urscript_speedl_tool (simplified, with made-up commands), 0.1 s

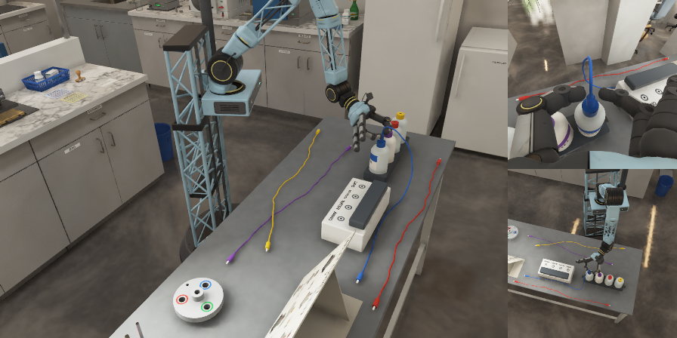R 458 835 1458, 53 38 -75, -82 1 -58, 20, tips 0 -23 158, 30 124 157, 0 20 160, -30 124 157. Base. Camera 1039, -3 55 83, 100 6 0

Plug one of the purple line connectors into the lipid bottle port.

speedl(in_tool([-0.007, -0.001, -0.040, 0.00, 0.00, 0.00]), a=5)
rq_move(220)
set_thumb([0.000, 0.000, 0.000])
set_index([0.000, 0.000, 0.000])
set_middle([0.000, 0.016, 0.000])
set_ring([0.000, 0.000, 0.000])
set_base([0.000, 0.000, 0.00])
